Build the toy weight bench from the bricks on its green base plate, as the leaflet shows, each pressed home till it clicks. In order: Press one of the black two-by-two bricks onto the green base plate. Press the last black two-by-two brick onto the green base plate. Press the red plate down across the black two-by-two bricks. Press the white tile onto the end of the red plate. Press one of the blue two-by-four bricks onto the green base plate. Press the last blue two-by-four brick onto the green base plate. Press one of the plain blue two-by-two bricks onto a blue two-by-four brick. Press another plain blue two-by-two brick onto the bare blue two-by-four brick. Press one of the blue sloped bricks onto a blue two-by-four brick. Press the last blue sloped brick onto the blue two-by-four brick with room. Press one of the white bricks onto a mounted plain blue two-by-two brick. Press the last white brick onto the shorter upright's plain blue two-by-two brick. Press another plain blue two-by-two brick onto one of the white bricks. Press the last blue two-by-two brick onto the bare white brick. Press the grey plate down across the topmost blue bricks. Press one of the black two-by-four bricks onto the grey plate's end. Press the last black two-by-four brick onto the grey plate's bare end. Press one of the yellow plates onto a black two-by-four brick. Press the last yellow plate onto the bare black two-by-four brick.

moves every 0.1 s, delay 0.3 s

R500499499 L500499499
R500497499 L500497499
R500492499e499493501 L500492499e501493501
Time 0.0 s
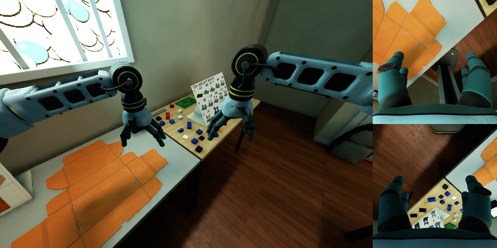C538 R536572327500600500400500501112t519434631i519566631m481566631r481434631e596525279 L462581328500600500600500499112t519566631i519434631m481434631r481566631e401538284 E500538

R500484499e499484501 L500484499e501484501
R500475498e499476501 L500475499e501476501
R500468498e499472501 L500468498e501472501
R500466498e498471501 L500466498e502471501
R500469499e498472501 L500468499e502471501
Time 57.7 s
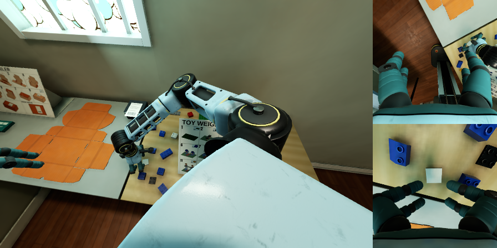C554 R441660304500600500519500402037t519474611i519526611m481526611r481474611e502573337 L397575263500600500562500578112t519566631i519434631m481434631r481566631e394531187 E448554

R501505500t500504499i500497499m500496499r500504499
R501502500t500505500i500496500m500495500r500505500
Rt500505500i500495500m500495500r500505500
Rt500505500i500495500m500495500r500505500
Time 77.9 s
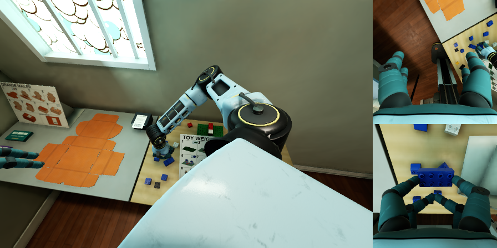C554 R469668319500600500600500494056t519466630i519538631m481505624r481494624e527569345 L397575263500600500562500578112t519566631i519434631m481434631r481566631e394532187 E448554

R553495545501472500500
R558497538501472500500
R563499531501471499500
R565501525501472499500
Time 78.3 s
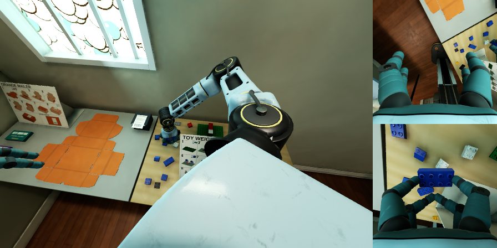C554 R480665340500600500596500527056t519466630i519538631m481505624r481494624e541563346 L397575263500600500562500578112t519566631i519434631m481434631r481566631e394532187 E448554

R568503519501472499500
R568505515501472500500
R569507512500472500500
R570509510500472499500
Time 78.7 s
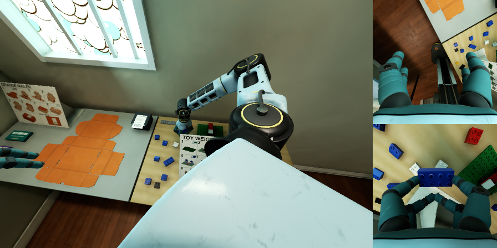C554 R500664352500600500582500557056t519466630i519538631m481505624r481494624e558559343 L397575263500600500562500578112t519566631i519434631m481434631r481566631e394532187 E448554

R571511509500472499500
R571512507501471499500
R570514506501472500500
R568516505501473500500
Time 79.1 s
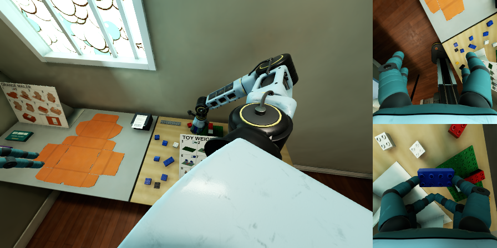C554 R523666357500600500560500580056t519466630i519538631m481505624r481494624e572556335 L397575263500600500562500578112t519566631i519434631m481434631r481566631e394532187 E448554

R559519504501476500500
R546520503501482499500
R529522502501488499500
R515524501
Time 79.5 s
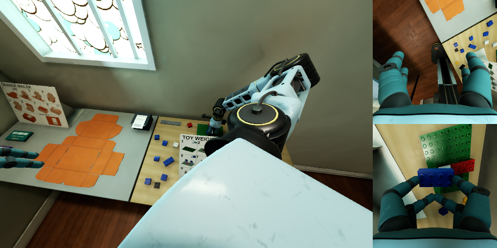C554 R547671360499600501531499595056t519466630i519538631m481505624r481494624e579553330 L397575263500600500562500578112t519566631i519434631m481434631r481566631e393532187 E448554

R505525500
R501525499
R500519499500500500500
R501511498
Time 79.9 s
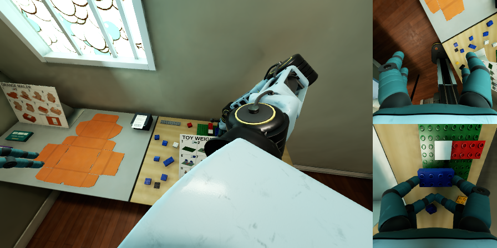C554 R559679361500600501514499599056t519466630i519538631m481505624r481494624e577555332 L396575263500600500562500578112t519566631i519434631m481434631r481566631e393532187 E448554

hold
hold
R500499499
hold
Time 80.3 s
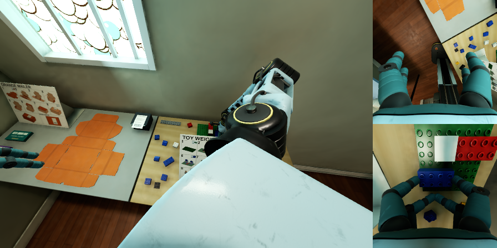C554 R559686361500600501513499599056t519466630i519538631m481505624r481494624e571560335 L397575263500600500562500578112t519566631i519434631m481434631r481566631e394532187 E448554

hold
hold
R499499498
hold
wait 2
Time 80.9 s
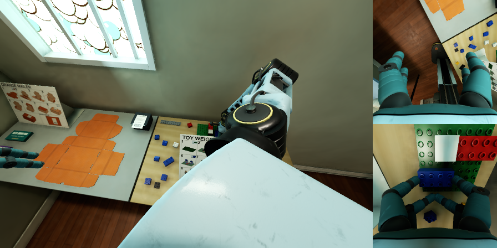C554 R559687361500600501513499599056t519466630i519538631m481505624r481494624e571560336 L397575263500600500562500578112t519566631i519434631m481434631r481566631e394532187 E448554

hold
R501501498
R501502498
R501503498
R500505499
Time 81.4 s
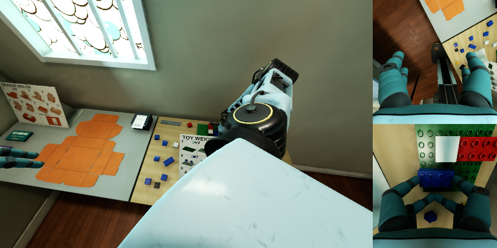C554 R559687361500600501514499599056t519466630i519538631m481505624r481494624e571560336 L397575263500600500562500578112t519566631i519434631m481434631r481566631e394532187 E448554

R500507499
R500508499
R500509499e495509501
R500512499
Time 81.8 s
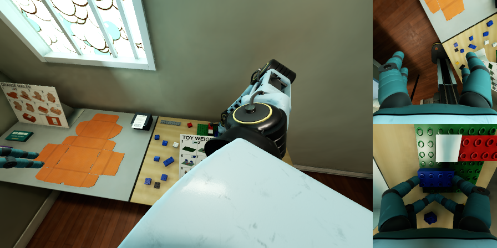C554 R559688361500600501513499599056t519466630i519538631m481505624r481494624e570561336 L397575263500600500562500578112t519566631i519434631m481434631r481566631e393532187 E448554

R501514499
R501514499
R501512500499499499500
R501503500
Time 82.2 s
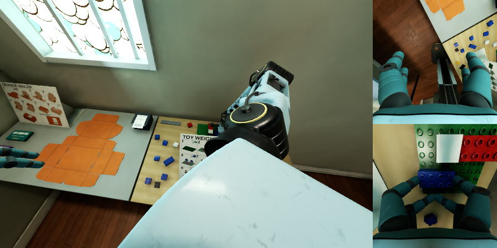C554 R560689362499600502514498599056t518467630i519539631m481505624r481494624e569562338 L397575263500600500562500578112t519566631i519434631m481434631r481566631e394532189 E448554

R501497500
R501496500
hold
hold
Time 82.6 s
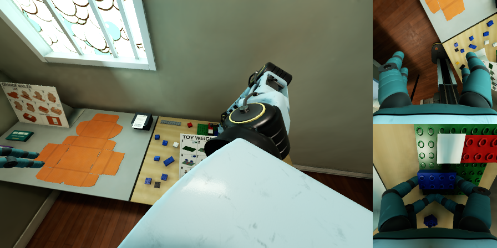C554 R560690361499600502513498599056t519467630i519539631m481505624r481494624e569563338 L396575263500600500562500578112t519566631i519434631m481434631r481566631e394532188 E448554

hold
hold
hold
R500500499
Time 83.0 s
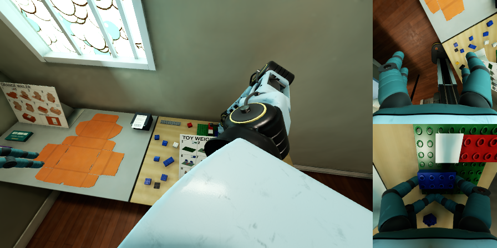C554 R559689360499600501513499599056t519467630i519539631m481505624r481494624e569562336 L397575263500600500562500578112t519566631i519434631m481434631r481566631e393532187 E448554

R500500498500501501500
hold
R500499497500501502500
R500502497
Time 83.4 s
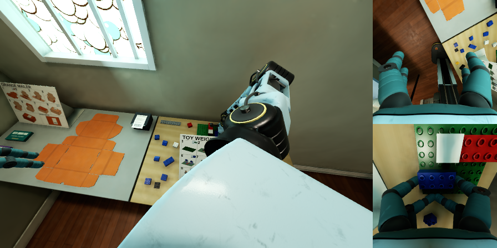C554 R559689361500600501513499599056t519467630i519539631m481505624r481494624e569562336 L397575263500600500562500578112t519566631i519434631m481434631r481566631e394532187 E448554

R500505498
R500508499
R500510499 L500500499
R500512499500500500500
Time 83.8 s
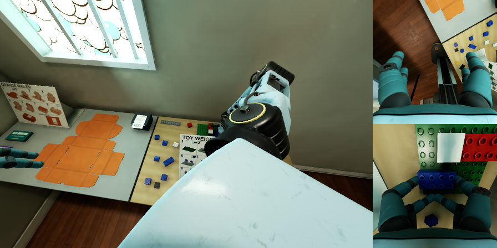C554 R559690360498600501514499599056t519467630i519539631m481505624r481494624e569562336 L397575263500600500562500578112t519566631i519434631m481434631r481566631e394532187 E448554

R500514499
R500514499
hold
R500506500
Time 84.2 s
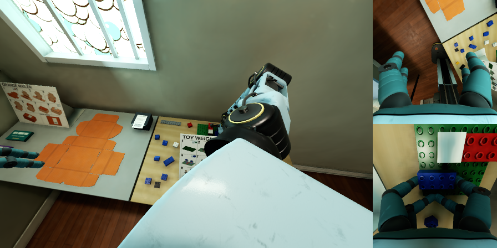C554 R560691361497600502514498599056t518467630i519539631m481505624r481494624e569564338 L396575263500600500562500578112t519566631i519434631m481434631r481566631e394532189 E448554

R500500500
R500499500
hold
hold
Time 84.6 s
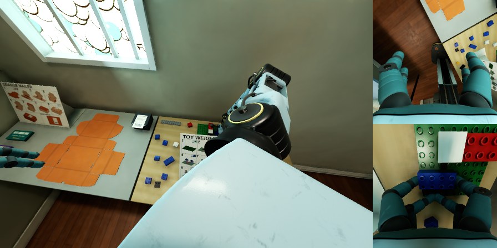C554 R560691362496600504514497599056t518467630i519540631m481505624r481494624e569564338 L396575264500600500562500578112t519566631i519434631m481434631r481566631e394532189 E448554

hold
hold
hold
R499499498t500519496i500468494m500491495r500510495
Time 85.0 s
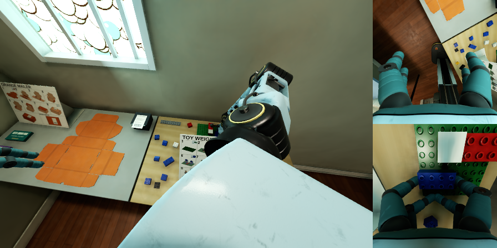C554 R560691361497600503514498599057t518467630i519539631m481505624r481494624e569563337 L396575263500600500562500578112t519566631i519434631m481434631r481566631e394532188 E448554

Rt500501500i500501500m500499500r500499500
R499498498t500498500i500502500m500502500r500498500
Rt500496500i500504500m500504500r500496500
Rt500490500i500509500m500518503r500483503
R500497498t500485501i500514500m500531506r500470506
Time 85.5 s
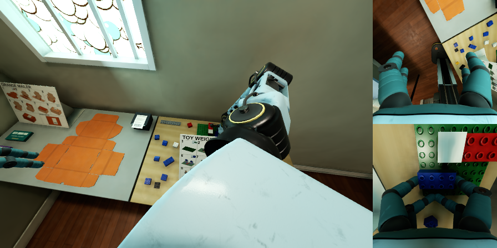C554 R559691360497600502514498599058t518466630i519541631m481505624r481494625e569563337 L396575263500600500562500578112t519566631i519434631m481434631r481566631e394532187 E448554

R500492498t500492500i500508500m500530505r500471505
R500487498t500509500i500492500m500507503r500494503
R500483499t500513500i500487500
R500483499t500513500i500488500m500495500r500505500
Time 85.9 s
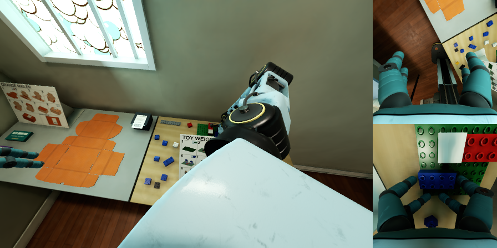C554 R559690360498600502514499599077t518456631i519549631m481520628r481479628e569562336 L396575263500600500562500578112t519566631i519434631m481434631r481566631e394532187 E448554

R500488499t500511500i500488500m500496500r500504500
R499494500t500505500i500488500
R500498500499500499500t500505500i500488500
Rt500504500i500495500m500493499r500507499
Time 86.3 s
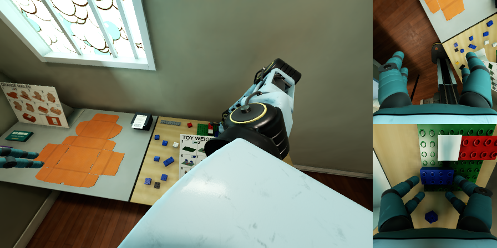C554 R560686360498600502514499599061t518465631i519542631m481529631r481471631e572559335 L396575263500600500562500578112t519566631i519434631m481434631r481566631e394532187 E448554

R500500500t500515497i500482496m500478494r500522494
R500500500500500499500t500503499i500494499m500495499r500505499
Rt500497500i500500501m500506501r500494501
R501500500t500493502i500505502m500512503r500488503
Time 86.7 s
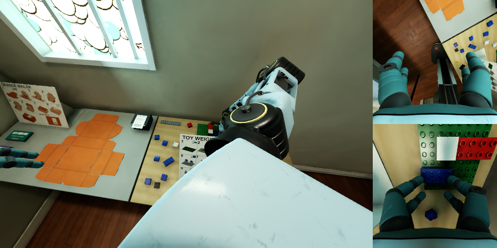C554 R559684360498600501514499599042t518472631i519530631m481526631r481474631e573558334 L396575263500600500562500578112t519566631i519434631m481434631r481566631e394532187 E448554

Ri500504501
R501501500500500499500m500504501
hold
R500501500499500499500
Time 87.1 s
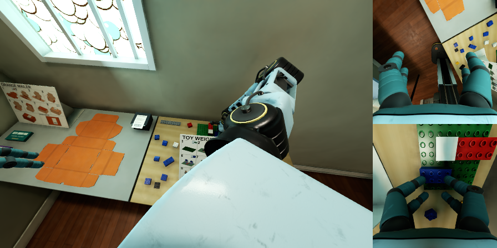C554 R559684361499600501514499599035t518475630i519525631m481523630r481477630e573558335 L396575263500600500562500578112t519566631i519434631m481434631r481566631e394532187 E448554

R500502499
R500505499
R500506499
R500507499
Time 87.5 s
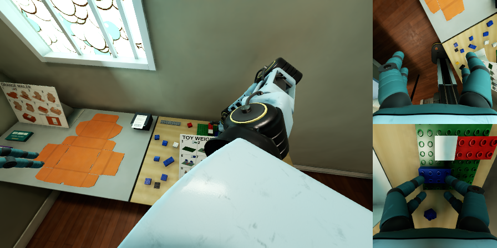C554 R560685361500600500514500599038t518473631i519527631m481527631r481474631e572559335 L396575263500600500562500578112t519566631i519434631m481434631r481566631e394532187 E448554

R500509499
R500511499
R501511499t500499500i500500501
Rt500496501i500502501m500502500r500497500
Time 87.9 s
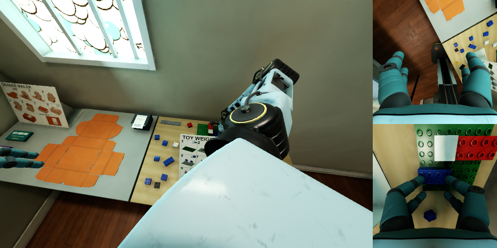C554 R560686362500600500514500599038t518473631i519527630m481527631r481474631e571560336 L396575263500600500562500578112t519566631i519434631m481434631r481566631e394532188 E448554

R501503500
R501497500t500495501r500498500
R501496500t500494501i500502502
R501496499
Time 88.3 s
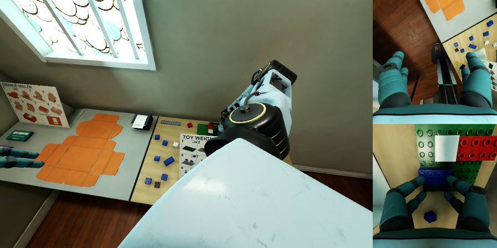C554 R560687362499600500514500599038t518474630i519528630m481527631r481473631e571561337 L396575263500600500562500578112t519566631i519434631m481434631r481566631e394532189 E448554

hold
Ri500500499
Rt500502500i500499499
hold
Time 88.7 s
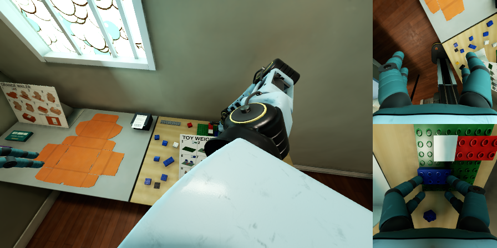C554 R560686361500600499514501599045t518469631i519530632m481528631r481471631e571560335 L396575263500600500562500578112t519566631i519434631m481434631r481566631e393532187 E448554

R500499500t501500500i500501500m500503500r500498500
R500497500t500499500i500502500
R500494499m500502500r500498500
R500492498
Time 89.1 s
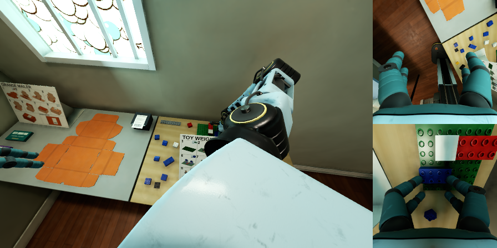C554 R560686361500600500514500599044t518470631i519529631m481528631r481471631e571559335 L396575263500600500562500578112t519566631i519434631m481434631r481566631e394532187 E448554

R500490498
R500487499
R496485499
R488484498500502500500
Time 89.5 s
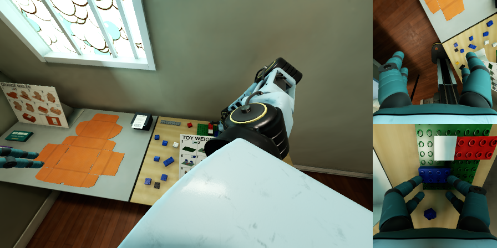C554 R560684361500600500514500599046t518469631i519531631m481531631r481470631e572558335 L396575263500600500562500578112t519566631i519434631m481434631r481566631e394532187 E448554

R473485496500505500500t500488500i500512500m500512500r500488500
R457486494500509500500t500484500i500516500m500516500r500484500
R443488492500511500500t500487500
R437490491500513500500
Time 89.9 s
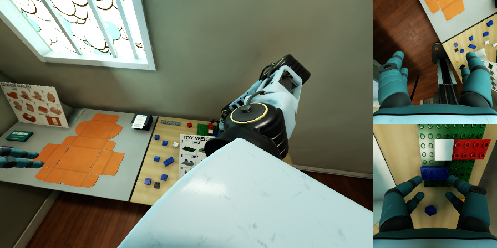C554 R558680361500600500514500599046t518469631i519531631m481531631r481469631e575556333 L396575263500600500562500578112t519566631i519434631m481434631r481566631e393532187 E448554

R435492490500513500500
R436493490500513500500i500501500
R436494489501513500500
R436495488501513501500
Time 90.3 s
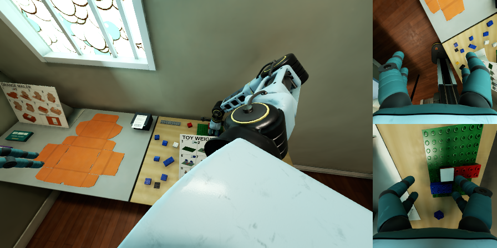C554 R542676359500600500526500597076t518454631i519546631m481545631r481455631e574556334 L396575263500600500562500578112t519566631i519434631m481434631r481566631e393532187 E448554

R436497486500513501500
R436498485500513501500
R436500483500513500500e459517513
R437501481500513500500e455516512
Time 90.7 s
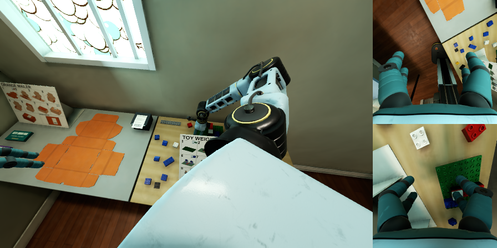C554 R520674356501600500540500592077t518454631i519546631m481546631r481454631e566560338 L397575263500600500562500578112t519566631i519434631m481434631r481566631e394532187 E448554

R438502478500513500500e454517509
R440502474500513501500e455519505
R444503468501513501500e456519502
R449504461501513501500
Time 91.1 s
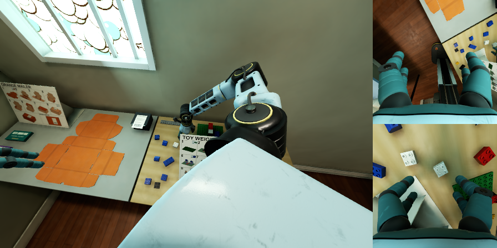C554 R498674351501600500554500584077t518454631i519547631m481546631r481454631e553567343 L397575263500600500562500578112t519566631i519434631m481434631r481566631e394532187 E448554

R458505454501513500500
R470506446500513500500
R485507440500513501500
R502508437500513501500
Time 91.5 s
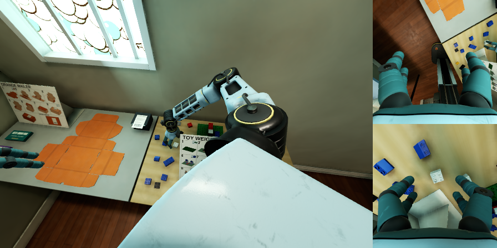C554 R479675342500600500566500575077t518454631i519547631m481546631r481454631e539572344 L397575263500600500562500578112t519566631i519434631m481434631r481566631e394532187 E448554

R512509444500511501500
R515510457500509501500
R512511473499506500500
R507511486
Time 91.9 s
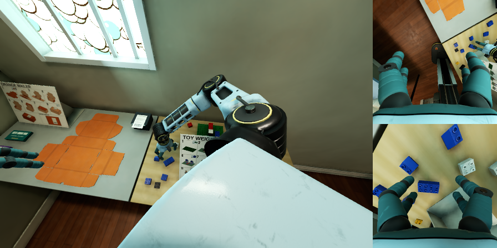C554 R471678323500600500577500564077t518454631i519547631m481546631r481454631e531578342 L397575263500600500562500578112t519566631i519434631m481434631r481566631e394532187 E448554

R503509495
R501505498500500500500
hold
hold
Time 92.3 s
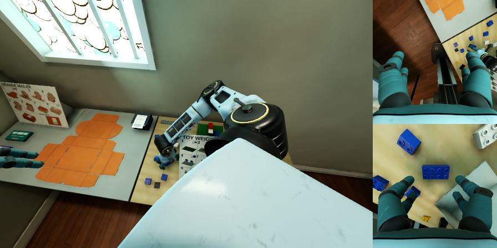C554 R475681312500600500582500557077t518454631i519547631m481546631r481454631e530582341 L397575263500600500562500578112t519566631i519434631m481434631r481566631e394532187 E448554

hold
hold
hold
R501500500
hold
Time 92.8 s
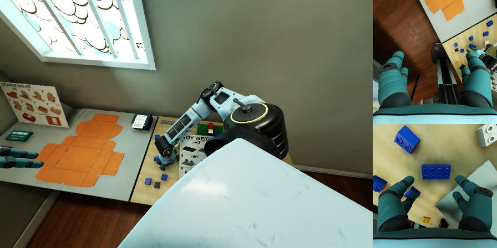C554 R475683311500600500582500557077t518454631i519547631m481546631r481454631e530583340 L397575263500600500562500578112t519566631i519434631m481434631r481566631e394532187 E448554

hold
Re494495502
Re486487505
Re479482506
Re475479506
Re473478505
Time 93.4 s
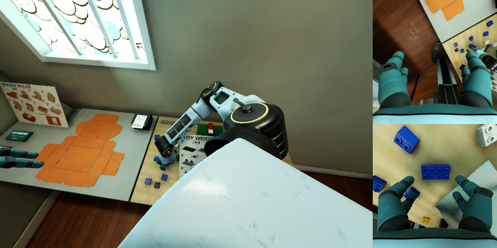C554 R475683311500600500582500557077t518454631i519547631m481546631r481454631e530583340 L397575263500600500562500578112t519566631i519434631m481434631r481566631e394532187 E448554

Re476482503
hold
hold
hold
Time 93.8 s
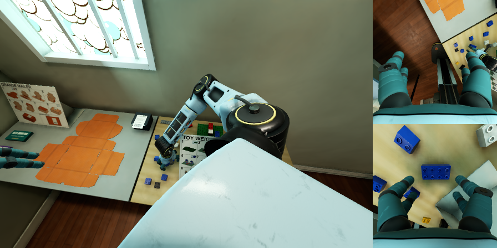C554 R475683311500600500582500557077t518454631i519547631m481546631r481454631e523577342 L397575263500600500562500578112t519566631i519434631m481434631r481566631e394532187 E448554

hold
R502509500
R502517501e503515495
R502521501
R501519500t500505500i500495500m500494500r500505500
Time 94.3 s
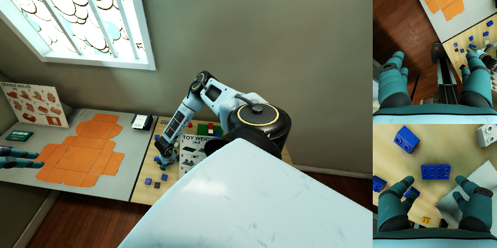C554 R475683311500600500582500557077t518454631i519547631m481546631r481454631e519574343 L397575263500600500562500578112t519566631i519434631m481434631r481566631e394532187 E448554

R501512500t500511500i500489500m500488500r500512500
R502507499t500511500i500489500m500488500
R501502500t500510500i500489500m500489500r500511500
Rt500508499i500487499m500487499r500512499
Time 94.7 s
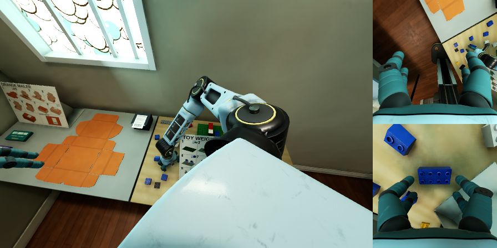C554 R476689312500600500582500557075t518455631i519546631m481546631r481454631e520578341 L397575263500600500562500578112t519566631i519434631m481434631r481566631e394532187 E448554

Rt500521495i500467492m500471492r500529492
Rt500532490i500451481m500458481r500542481
Rt500532489i500450479m500465482r500536482
Rt500533489m500481490r500519490
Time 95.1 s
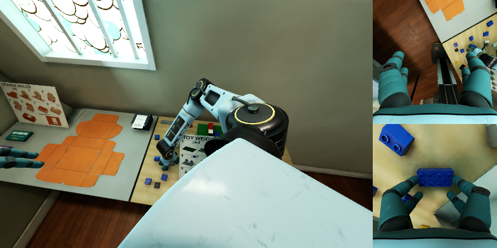C554 R476691312500600500582500557060t518463631i519539631m481531631r481468631e519579340 L397575263500600500562500578112t519566631i519434631m481434631r481566631e394532187 E448554

Rt500526493i500459486m500496499r500505499
Rt500520497i500468492m500504503r500496503
R501495499t500527493i500456485m500494497r500507497
R501486499t500536488i500445475m500482489r500518489
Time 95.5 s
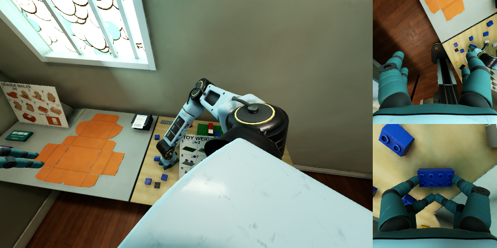C554 R476691312500600500582500557057t518466630i519538631m481506624r481494624e519579340 L397575263500600500562500578112t519566631i519434631m481434631r481566631e394532187 E448554

R499479502500503500500t500537487i500445474m500480487r500520487
R496477509500509500500i500445473
R493480521500520500500i500445474m500482488
R490483537500533500500
R493486550500543500500
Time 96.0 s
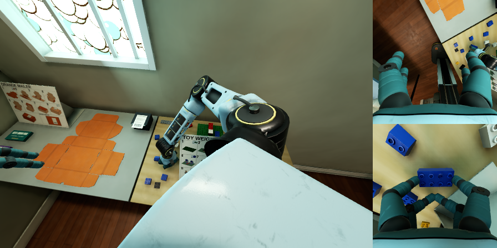C554 R476686312500600500583500556057t518466630i519538631m481505624r481495624e521577341 L397575263500600500562500578112t519566631i519434631m481434631r481566631e394532187 E448554

R501488558500548500500
R515491561500550500500e525490505
R529494559501551500500
R540496554501551500500
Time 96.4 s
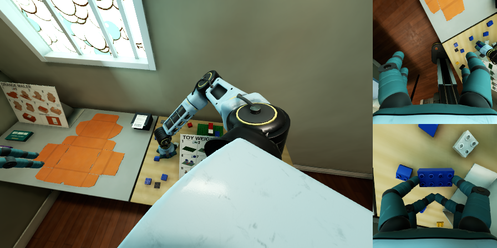C554 R473681325500600500598500520057t518466630i519538631m481505624r481495624e525574344 L397575263500600500562500578112t519566631i519434631m481434631r481566631e394532187 E448554

R548498548501551499500
R554501541500551499500
R557503537500551499500
R560504532500551499500
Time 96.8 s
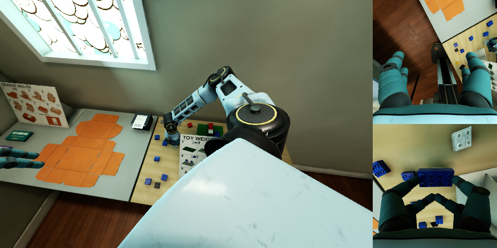C554 R482679345500600500592500461057t518466630i519538631m481505624r481495624e536571345 L397575263500600500562500579112t519566631i519434631m481434631r481566631e394532187 E448554

R562505529500551499500
R564507525500551499500
R563508523500550499500
R556509519501543499500
